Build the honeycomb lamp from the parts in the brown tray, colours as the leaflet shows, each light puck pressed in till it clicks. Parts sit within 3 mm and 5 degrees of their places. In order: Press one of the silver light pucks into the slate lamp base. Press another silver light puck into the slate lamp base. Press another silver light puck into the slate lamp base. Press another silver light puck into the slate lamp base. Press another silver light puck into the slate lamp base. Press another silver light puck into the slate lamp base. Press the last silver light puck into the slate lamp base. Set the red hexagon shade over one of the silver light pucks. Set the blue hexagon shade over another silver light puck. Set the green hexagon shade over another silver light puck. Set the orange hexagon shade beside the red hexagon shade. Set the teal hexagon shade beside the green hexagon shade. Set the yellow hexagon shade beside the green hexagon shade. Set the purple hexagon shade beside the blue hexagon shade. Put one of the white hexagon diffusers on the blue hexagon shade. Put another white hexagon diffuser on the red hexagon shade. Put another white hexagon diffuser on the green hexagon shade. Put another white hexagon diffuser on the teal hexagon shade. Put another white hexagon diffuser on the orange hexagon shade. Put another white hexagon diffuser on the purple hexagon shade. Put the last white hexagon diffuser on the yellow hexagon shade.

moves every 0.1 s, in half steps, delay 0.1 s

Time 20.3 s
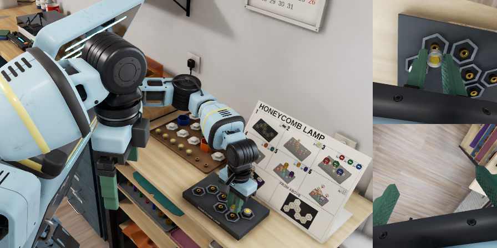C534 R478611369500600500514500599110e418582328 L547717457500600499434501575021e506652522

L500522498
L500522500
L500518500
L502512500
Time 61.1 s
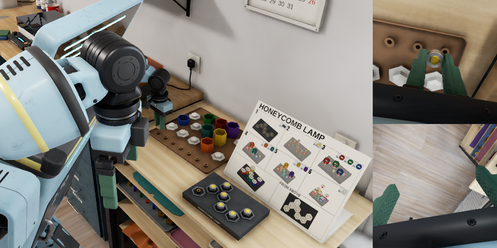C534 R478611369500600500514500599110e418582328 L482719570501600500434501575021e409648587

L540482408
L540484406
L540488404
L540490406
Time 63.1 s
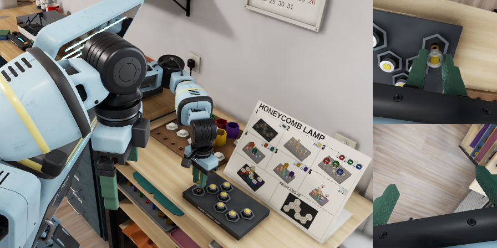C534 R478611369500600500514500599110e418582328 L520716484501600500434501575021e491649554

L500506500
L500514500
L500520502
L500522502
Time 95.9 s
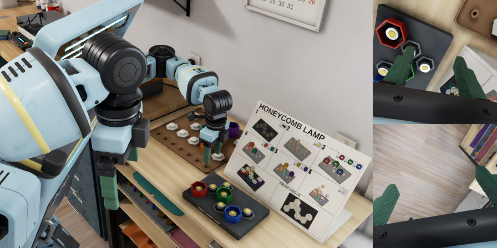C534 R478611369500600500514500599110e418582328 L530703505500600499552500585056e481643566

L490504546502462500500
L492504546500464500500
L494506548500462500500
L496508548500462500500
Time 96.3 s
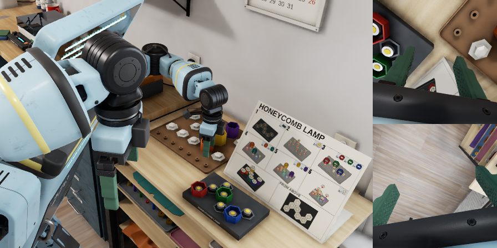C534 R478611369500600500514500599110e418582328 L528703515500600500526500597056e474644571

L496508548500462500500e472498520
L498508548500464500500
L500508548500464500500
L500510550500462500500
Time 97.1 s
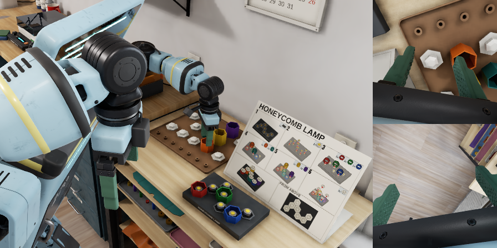C534 R478611369500600500514500599110e418582328 L527708535500600500473500596056e464646578

L510526564500462500500
L510528560500468500500
L510530546502480500500
L506524528502490500500
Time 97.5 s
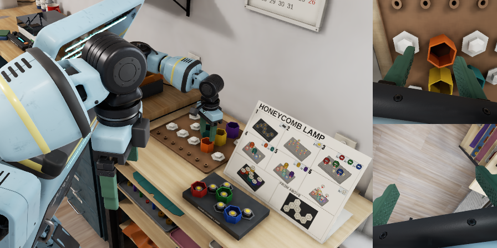C534 R478611369500600500514500599110e418582328 L529713549500600499448501585056e460647580

L504512512
hold
hold
hold
hold
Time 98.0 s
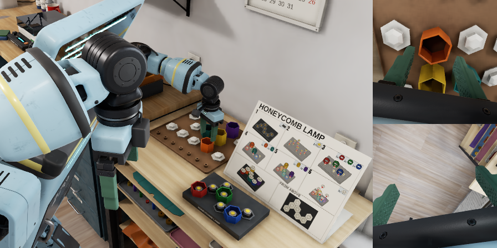C534 R478611369500600500514500599110e418582328 L530716552500600500444500583056e460648580

L500516500
L500530500
L500536500
L500530498e508500496
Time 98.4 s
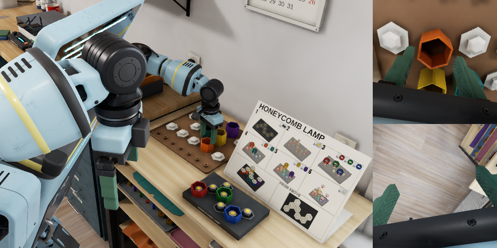C534 R478611369500600500514500599110e418582328 L530720553500600500444500583056e460649580

L500520498
L500510500
hold
hold
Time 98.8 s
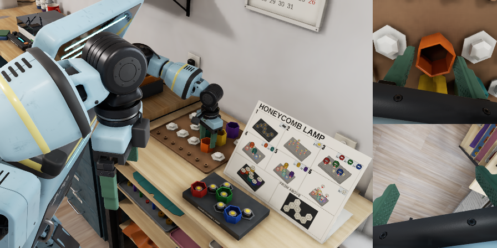C534 R478612369500600500514500599110e418582328 L530724552500600500444500583056e461649579

L500498500500498500495
hold
L500500500500500500495
hold
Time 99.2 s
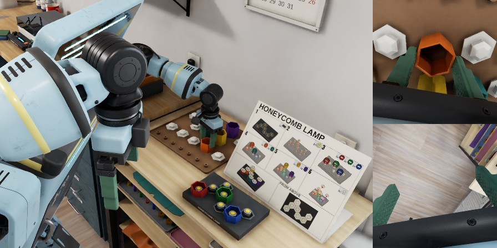C534 R478611369500600500514500599110e418582328 L530724552500600500444500583048e461649579

L500500500500500500495
hold
L500496500500500500495
L500476500500500500504
L500452498
L500430484
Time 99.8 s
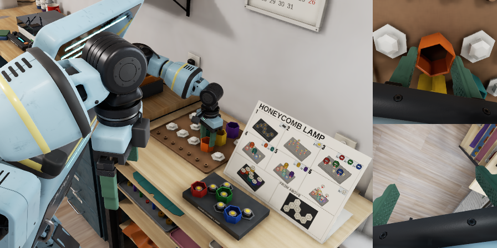C534 R478611369500600500514500599110e418582328 L530722552500600500444500583047e461649579

L498420466500498500500
L494436436500496500500
L492460408500494500500
L494478394500492502500e548486474
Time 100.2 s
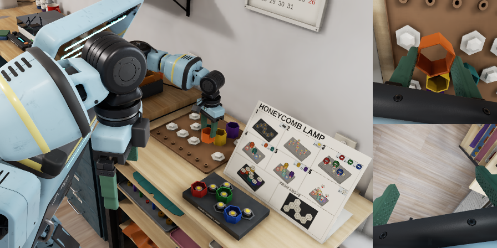C534 R478611369500600500514500599110e418582328 L529707545501600500442500582047e461646579

L498486390500490502500
L500492390500490500500
L502498392498490500500
L506504394498490500500
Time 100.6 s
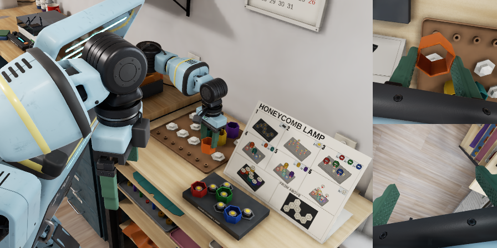C534 R478611369500600500514500599110e418582328 L529704519500600501436500577047e475644570

L510506392500490500500e566494440
L512512394500492500500e566494432
L514516400500494500500e560500432
L510524428498496500500e540508452
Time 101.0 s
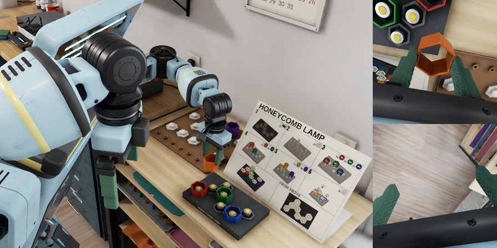C534 R478611369500600500514500599110e418582328 L531706495500600500431499573047e489643556

L508524454498498498500
L504516480
hold
hold
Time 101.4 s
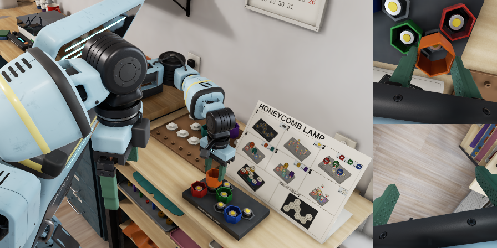C534 R478611369500600500514500599110e418582328 L533710487500600500430500572047e493645552

hold
L498506502500498502500
L498514502
L498522500
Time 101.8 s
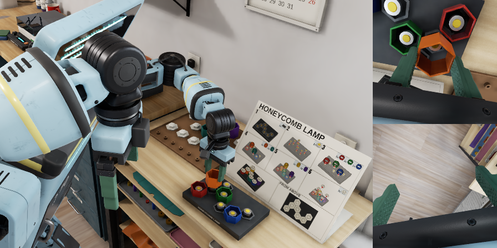C534 R478611369500600500514500599110e418582328 L533711487500600500430500571047e493645552

L500524500502500500500
L500524500
L500522500
L500518500
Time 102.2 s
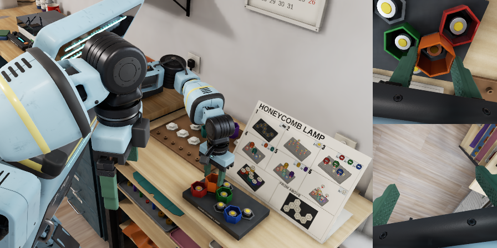C534 R478611369500600500514500599110e418582328 L532716487499600501430499571047e493647551

L500514500
L500510500
L500508500
L500506500
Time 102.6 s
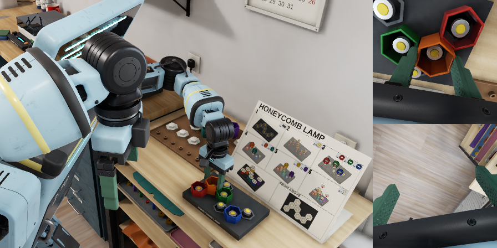C534 R478611369500600500514500599110e418582328 L533718487500600500430500571047e493649551

hold
hold
L500502500500500500510
L500502500500500500509
hold
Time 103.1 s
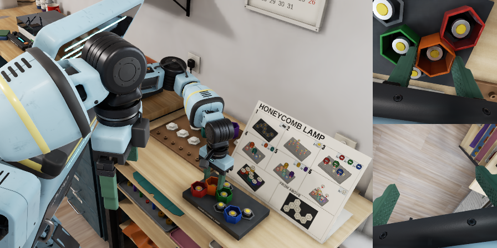C534 R478611369500600500514500599110e418582328 L533719487500600500430500571057e493649551

hold
L500488500
L500466500
L496456520
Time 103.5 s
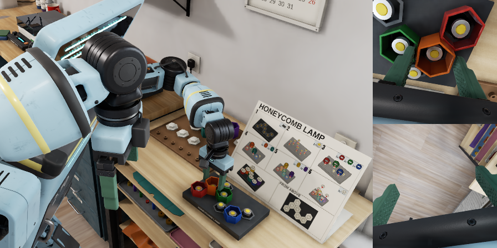C534 R478611369500600500514500599110e418582328 L533718487500600500430499571056e493649551

L488462558e466478546
L482476588e448484564
L482486600e440494566
L486492600e434500566
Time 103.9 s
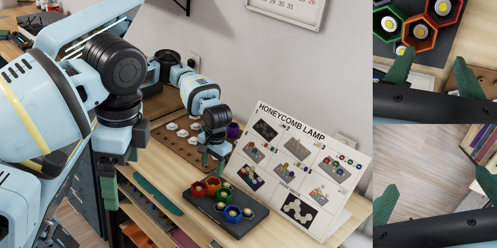C534 R478611369500600500514500599110e418582328 L530710498500600500430500571056e487645560

L490496600500502500500e434502558
L492498602e432502554
L494498602e438500544
L496504604
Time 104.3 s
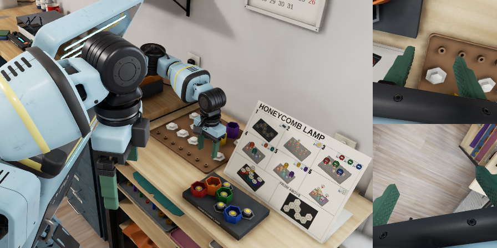C534 R478611369500600500514500599110e418582328 L528709520500600500430500572056e472645572

L500502604
L502504602
L506506602500502498500
L508508604
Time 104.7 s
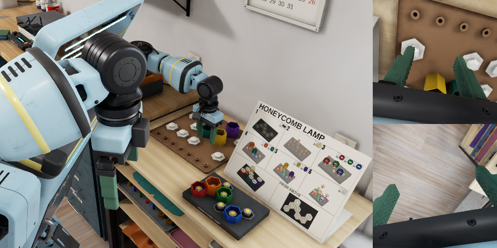C534 R478611369500600500514500599110e418582328 L527710542500600500430500572056e461646579

L510510602
L514512598
L516516594
L516518580
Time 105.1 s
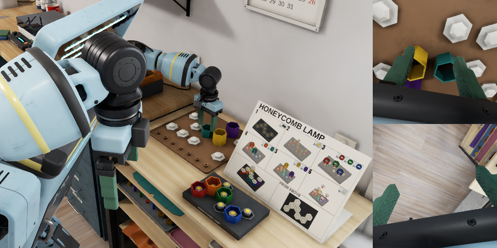C534 R478611369500600500514500599110e418582328 L529712564501600500431501572056e455647582

L510522556
L506518530
L502510512
hold
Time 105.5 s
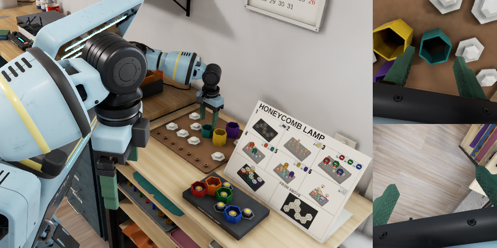C534 R478611369500600500514500599110e418582328 L531716577501600500431501572056e455648582

hold
hold
hold
L502514498
L502530496
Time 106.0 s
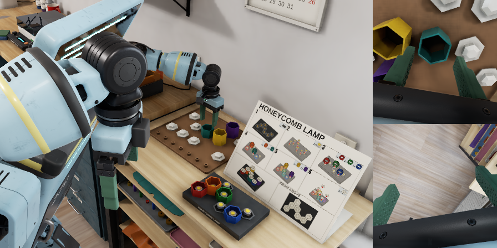C534 R478611369500600500514500599110e418582328 L531716577501600500431501572056e455648582

L502536498e512500496
L500532500
L500520500
L498512500
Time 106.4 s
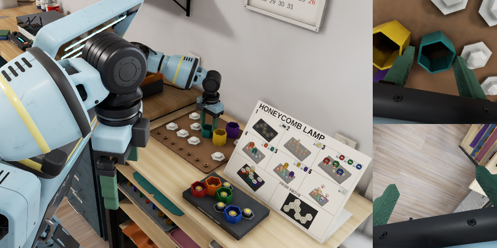C534 R478611369500600500514500599110e418582328 L532723577501600500431500572056e457649581

hold
hold
L500500500500500500495
hold
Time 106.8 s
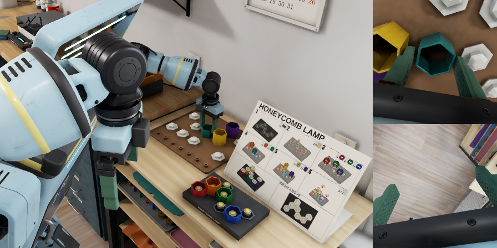C534 R478611369500600500514500599110e418582328 L532724577501600500431500572055e457649581

L500500500500500500495
hold
L500500500500500500495
hold
L500496500500500500495
L500476500500500500504
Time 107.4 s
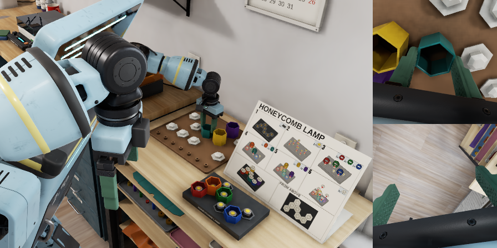C534 R478611369500600500514500599110e418582328 L532724577501600500431500572047e457649581

L500450498
L498426490
L498416476
L494432444
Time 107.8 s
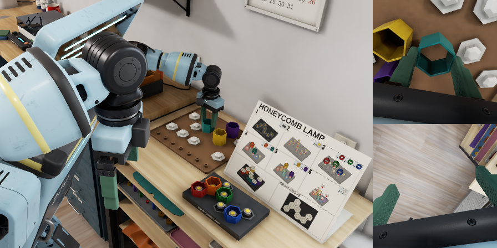C534 R478611369500600500514500599110e418582328 L532714576501600500431501572047e455647582

L492456412
L492474396
L492484392
L492490390e532490486
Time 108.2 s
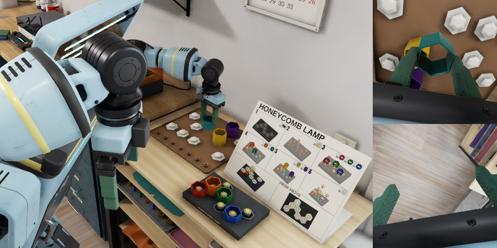C534 R478611369500600500514500599110e418582328 L530703557501600500431500572047e458646581

L496492392e538486482
L500492392
L500496390
L502496392
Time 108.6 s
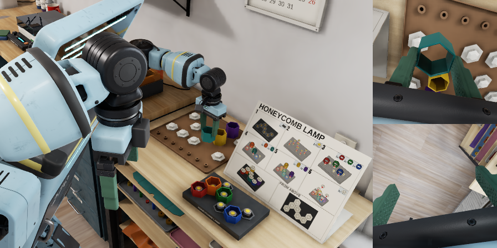C534 R478612369500600500514500599110e418582328 L529701536501600500431500572047e465644577

L504498392500498500500
L508500392e564490450
L510502390e566488442
L512502392e564492438
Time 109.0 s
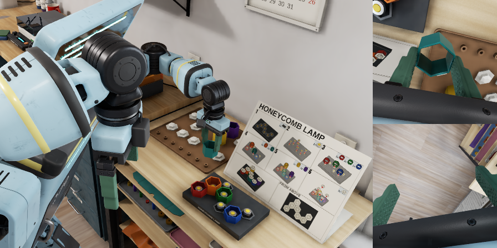C534 R478611369500600500514500599110e418582328 L531701512501600501430500572047e478643568

L514504392e562498432
L516506394e558500428
L518506394e556498420
L518514396e552504416
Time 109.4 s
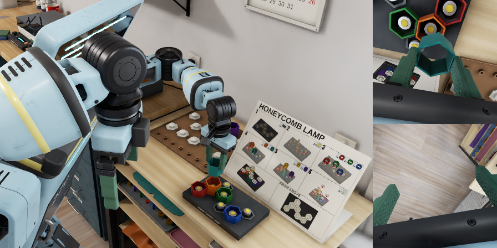C534 R478611369500600500514500599110e418582328 L534702489501600500430500571047e492641553

L518514402e544506418
L516518426
L512518452
L504512478
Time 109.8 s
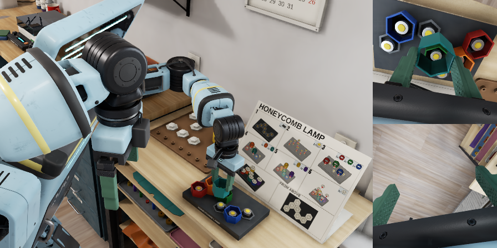C534 R478611369500600500514500599110e418582328 L538705468500600501430500572047e501643536

L500504494
hold
hold
L500506502
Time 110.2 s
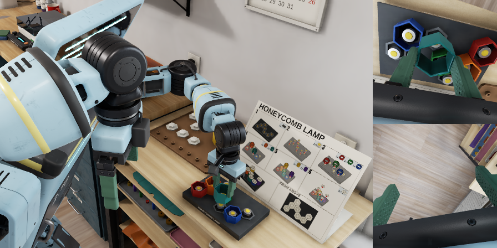C534 R478611369500600500514500599110e418582328 L538707466501600500430501572047e502644533

L498516502
L498528502498500500500
L500536500
L500540500
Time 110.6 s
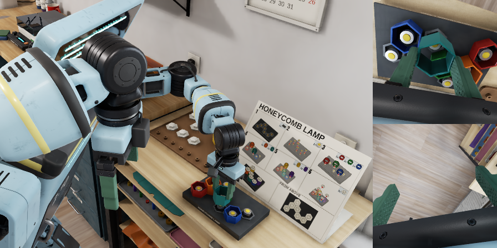C534 R478611369500600500514500599110e418582328 L538710466501600500430501572047e502645534

L500536500
L500526500
L500516500
L500510500
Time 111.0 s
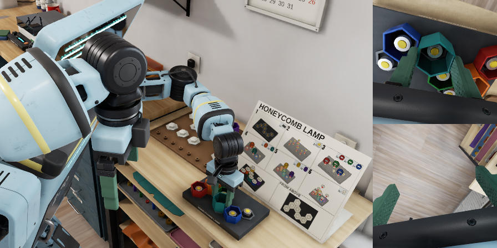C534 R478611369500600500514500599110e418582328 L538718466501600499430501572047e502650533

L500508500
hold
hold
L500502500500500500510
